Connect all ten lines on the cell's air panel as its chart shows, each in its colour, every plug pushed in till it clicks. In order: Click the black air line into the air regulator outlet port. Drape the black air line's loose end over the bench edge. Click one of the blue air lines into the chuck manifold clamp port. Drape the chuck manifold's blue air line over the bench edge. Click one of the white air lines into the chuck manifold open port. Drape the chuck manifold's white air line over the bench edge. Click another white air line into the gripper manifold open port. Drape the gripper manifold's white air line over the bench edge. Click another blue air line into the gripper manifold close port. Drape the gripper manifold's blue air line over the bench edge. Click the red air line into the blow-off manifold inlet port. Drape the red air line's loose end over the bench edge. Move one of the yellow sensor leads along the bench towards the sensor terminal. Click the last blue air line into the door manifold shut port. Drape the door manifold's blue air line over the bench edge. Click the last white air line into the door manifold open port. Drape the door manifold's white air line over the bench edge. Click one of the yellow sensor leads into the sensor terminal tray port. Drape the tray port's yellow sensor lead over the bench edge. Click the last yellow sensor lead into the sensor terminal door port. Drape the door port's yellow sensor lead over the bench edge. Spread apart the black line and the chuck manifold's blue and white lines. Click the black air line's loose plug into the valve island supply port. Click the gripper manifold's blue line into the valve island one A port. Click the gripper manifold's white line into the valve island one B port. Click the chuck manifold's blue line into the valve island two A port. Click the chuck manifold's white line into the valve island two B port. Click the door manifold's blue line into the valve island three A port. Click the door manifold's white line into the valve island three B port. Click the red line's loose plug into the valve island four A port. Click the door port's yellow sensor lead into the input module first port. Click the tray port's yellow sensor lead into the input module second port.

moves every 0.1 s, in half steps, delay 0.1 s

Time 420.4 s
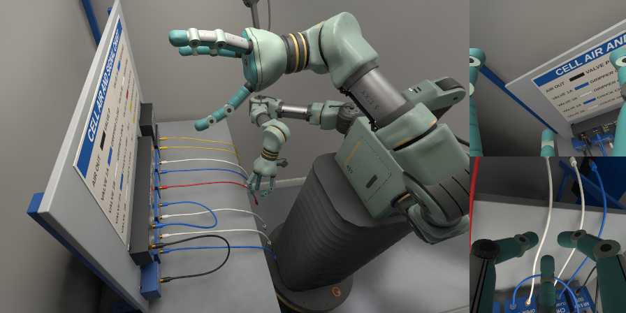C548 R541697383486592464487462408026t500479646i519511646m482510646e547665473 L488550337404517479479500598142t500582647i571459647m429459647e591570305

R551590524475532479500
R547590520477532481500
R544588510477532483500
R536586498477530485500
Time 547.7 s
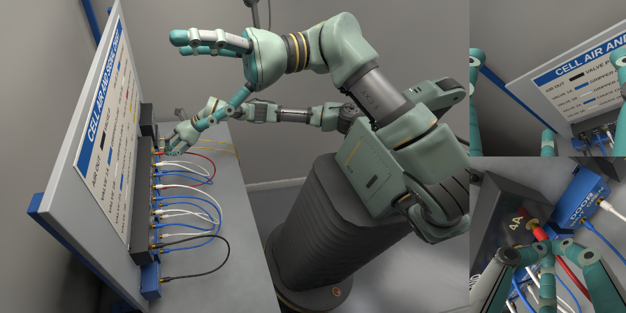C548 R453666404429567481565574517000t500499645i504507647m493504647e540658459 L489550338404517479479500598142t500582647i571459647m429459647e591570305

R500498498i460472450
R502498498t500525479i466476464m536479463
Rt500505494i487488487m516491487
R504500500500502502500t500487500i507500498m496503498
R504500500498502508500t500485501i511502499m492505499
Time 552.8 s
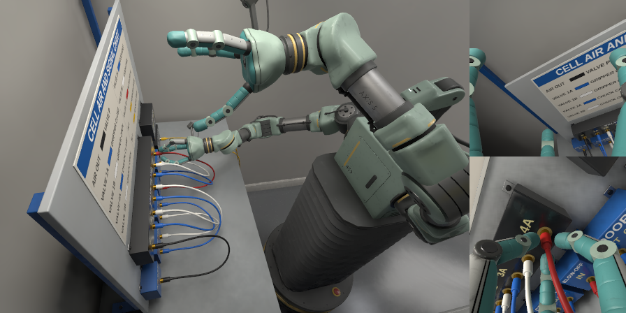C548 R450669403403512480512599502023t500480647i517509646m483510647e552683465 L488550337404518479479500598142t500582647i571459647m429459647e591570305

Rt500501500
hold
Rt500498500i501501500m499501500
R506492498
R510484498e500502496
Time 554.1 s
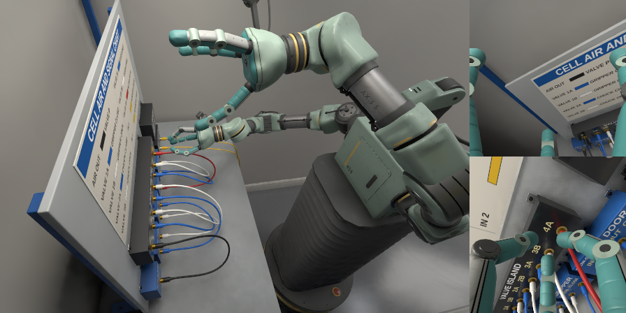C548 R461657407404518478520597490026t500479647i518510646m482511647e553679472 L488550337404517479479500598142t500582647i571459647m429459647e591570305

R567466535465500473500
R567470535463500472500
R563478537463504472500
R560488539465508473500e519492533
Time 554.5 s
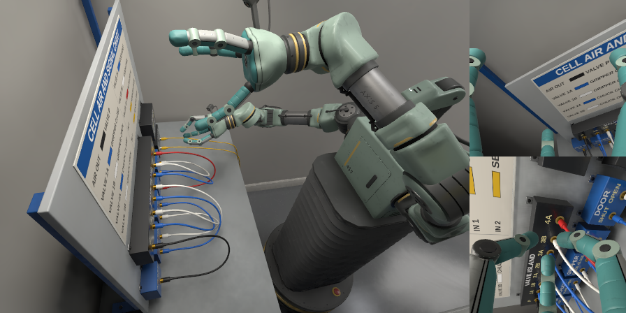C548 R472652414408528473535588469026t500479647i518510646m482511647e556676479 L488550338404517479479500598142t500582647i571459647m429459647e591570305

R556498540465510473500
R554506544467512473500
R552512546465514473500
R550512546467516473500
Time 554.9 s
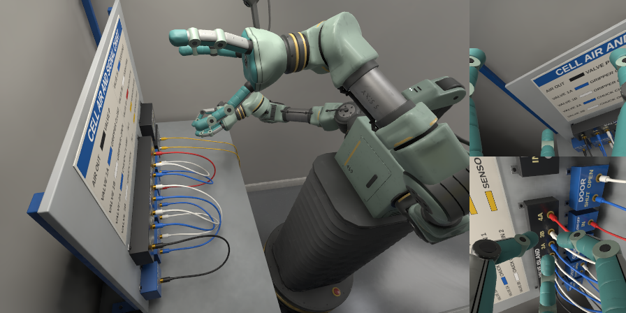C548 R482652421411537472546573450026t500479647i518510646m482511647e561675486 L488550337404517479479500598142t500582647i571459647m429459647e591569305

R550512546467516473500
R550512546467516473500
R550514546465516473500
R550514546465516473500e546484550
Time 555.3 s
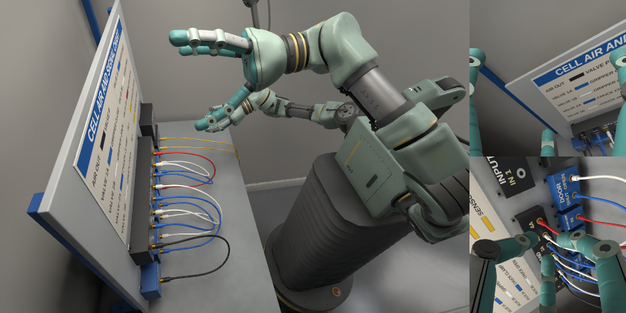C548 R490655430415545472551553432026t500479647i518510646m482511647e568672495 L488550338404517479479500598142t500582647i571459647m429459647e591569305

R550514546467516473500e548482550
R550514546467516473500e554476552
R550514546467516471500e558474552
R550516548465516471500
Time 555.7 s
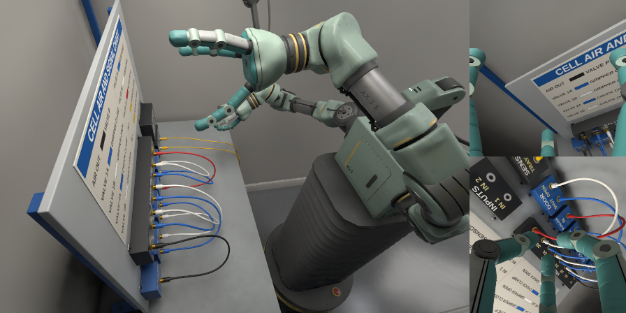C548 R499659438420553470550529418026t500479647i518510646m482511647e577667505 L488550338404517479479500598142t500582647i571459647m429459647e591570305

R550522548465516473500
R548534548467516473500
R546548548469516473500e577506533
R544562548469518471500e571534517
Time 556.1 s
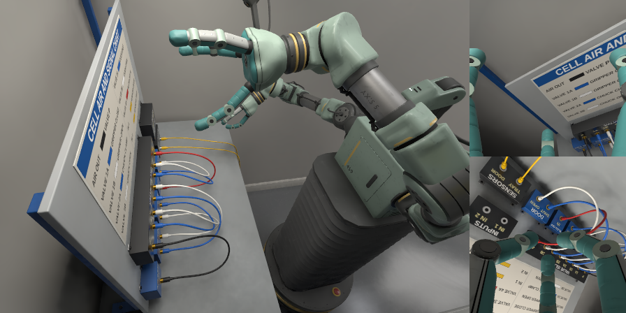C548 R507664446427559466544503410026t500479647i518510646m482511647e591664514 L488550338404517479479500598142t500582647i571459647m429459647e591570305

R542576550469520471500e570562503
R540584552469520471500e570574493
R540588552471520471500e571576487
R540588552471520471500e569570483
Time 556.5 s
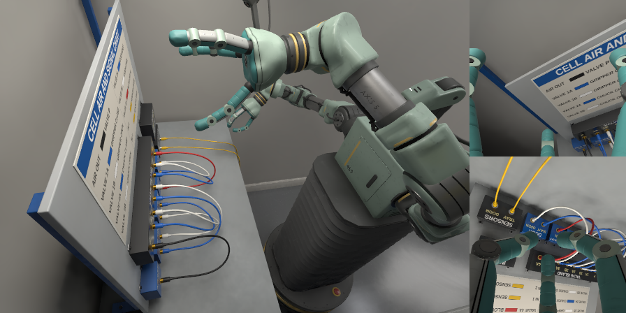C548 R514677455433564462532478408026t500479647i518510646m482511647e604676513 L488550337404517479479500598142t500582647i571459647m429459647e591570305

R542588552471520471500e567562481
R542588552471520471500e567556479
R542588552471520471500e563548479
R540588550471520471500e559540478
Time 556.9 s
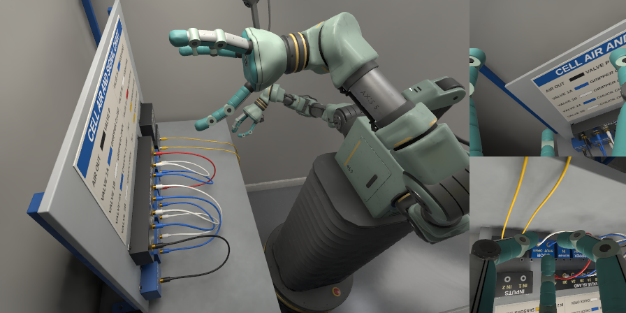C548 R521693464440568457516458411026t500479647i518510646m482511647e617687510 L488550337404517479479500598142t500582647i571459647m429459647e591570305

R540588552471520471500e555534480
R540588552471520471500e549530482
R540588550471520471500e543526484
R536588546471520471500e533522483
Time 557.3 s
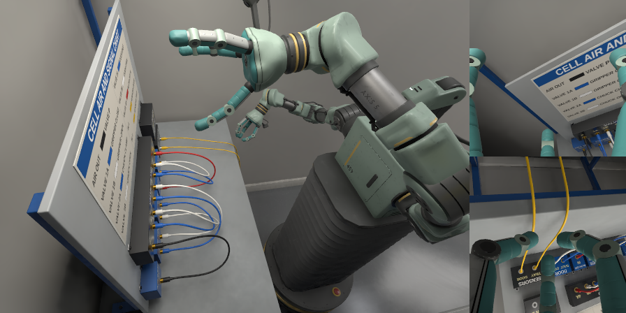C548 R528709473447570452497441419026t500479647i518510646m482511647e626693506 L488550337404517479479500598142t500582647i571459647m429459647e591570305

R526586537471518471500e519518485
R517586527471516471500
R504582510471514473500
R492578498473512475500
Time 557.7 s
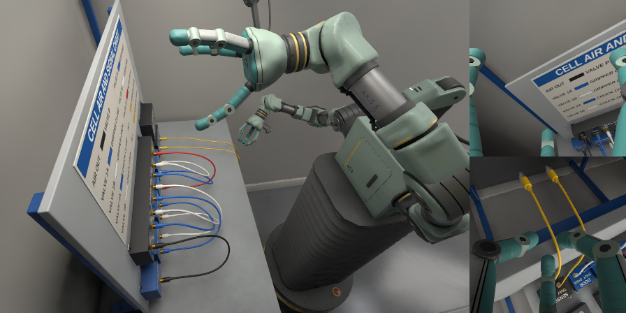C548 R532725479454569444477430432026t500479647i518510646m482511647e628696504 L488550338404517479479500598142t500582647i571459647m429459647e591570305

R486568489477508477500
R485558487481506481500
R486540489485504485500
R492526492490504490500
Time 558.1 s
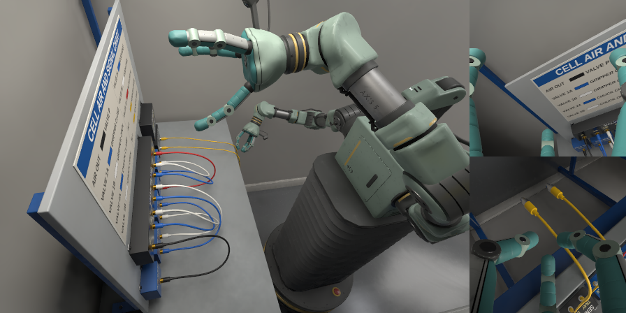C548 R530737478460566437464425444026t500479647i518510646m482511647e622698501 L488550337404518479479500598142t500582647i571459647m429459647e591570305

R496512494494502494500
hold
R502498498
hold
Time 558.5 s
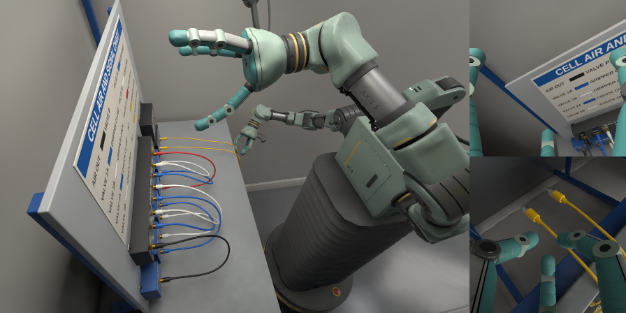C548 R529740477462565435461424448026t500479647i518510646m482511647e621699501 L488550337404517479479500598142t500582647i571459647m429459647e591570305

hold
R500502496
R498510492502500502500
R497522484
R495530478504500504500
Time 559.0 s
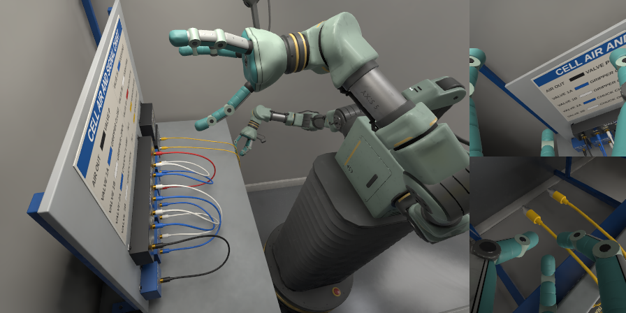C548 R528742476461565435461424447026t500479647i518510646m482511647e620700500 L488550337404517479479500598142t500582647i571459647m429459647e591570305

R493536472
R493538472504500504500e489534466
R493530478
R497520484
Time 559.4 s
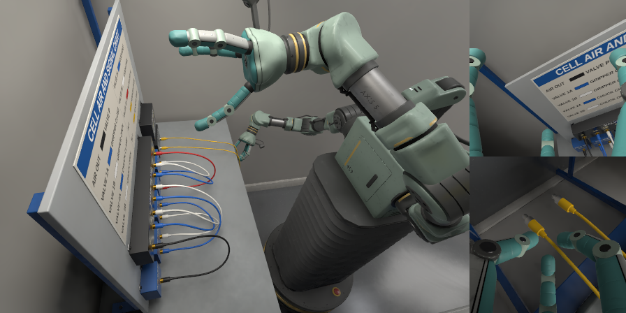C548 R527749472460566436463425446026t500479647i518510646m482511647e619705495 L488550337404518479479500598142t500582647i571459647m429459647e591570305

R498510490
hold
hold
Rt500505500i497498500m503498500
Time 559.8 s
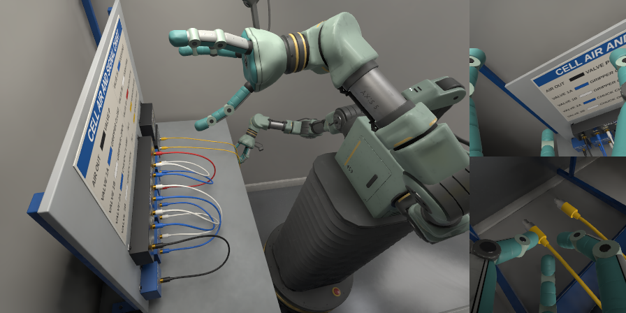C548 R526750471460566436463425446026t500479647i518510646m482511647e619706493 L488550338404517479479500598142t500582647i571459647m429459647e591570305

Rt500506500i496498500m504497500
Rt500506500i496498500m504497500
Rt500506500i496498500m504497500
Rt500506500i496497500m505497500
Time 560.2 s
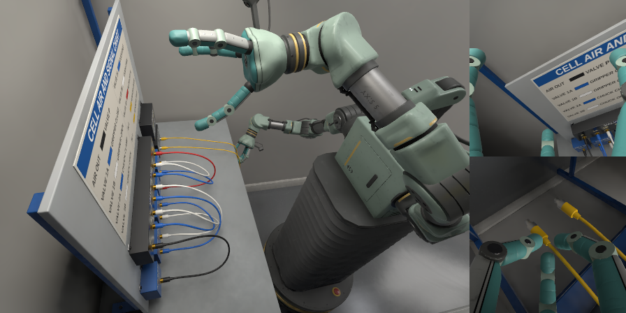C548 R526750471460566436463425446014t500486647i514508646m486508647e619706493 L488550338404517479479500598142t500582647i571459647m429459647e591570305

Rt500506500i496497500m505498500
Rt500506500i496497500m505497500
Rt500506500i496498500m505497500
Rt500506500i496498500m505497500
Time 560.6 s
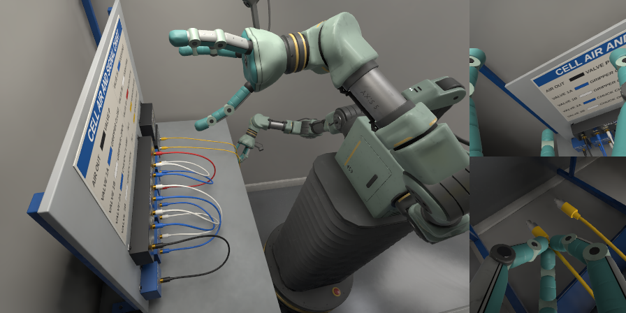C548 R526750471460566436463425446002t500493647i510505647m491505647e619706493 L488550338404517479479500598142t500582647i571459647m429459647e591570305

Rt500506499i495497499m506497499
Rt500506499i494497499m507496499
Ri493496499m508495498
Ri493496498
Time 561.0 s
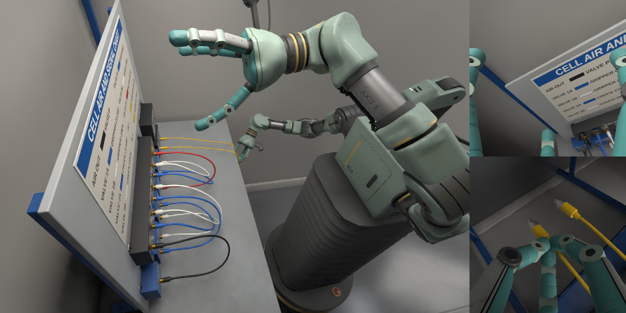C548 R526750471460566436463425446000t500495649i509505649m493505650e619706494 L488550337404517479479500598142t500582647i571459647m429459647e591570305

Rm506495497
Rt500515491i483490488m519488487
Rt500528480i468481472m534480470
Rt500538468i458475452m544474449
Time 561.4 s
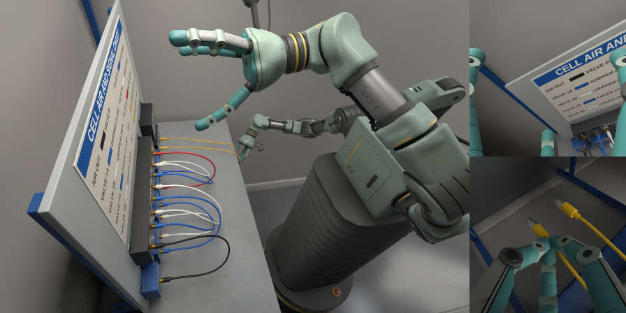C548 R526750471460566436463425446000t500497648i507504648m494505649e619706494 L488550337404517479479500598142t500582647i571459647m429459647e591570305

Rt500539465i457474447m545472443
R504488500502498502500t500538466m544472444
R508478500504498502500
R512458501506496504500
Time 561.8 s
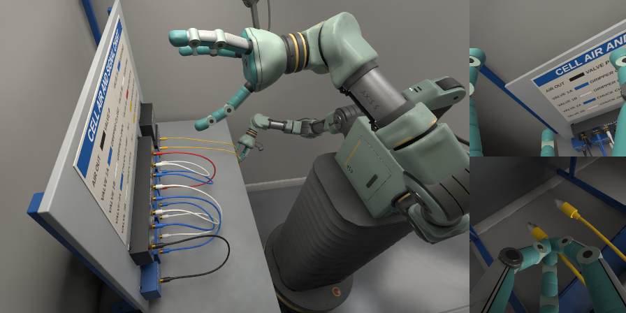C548 R527749471460566437464425445000t500498647i506505648m495506649e619706494 L488550338404517479479500598142t500582647i571459647m429459647e591570305

R516442501508494506500i457474448
R518422501512488510500
R520408499515484513500
R516400495519480517500e508460536
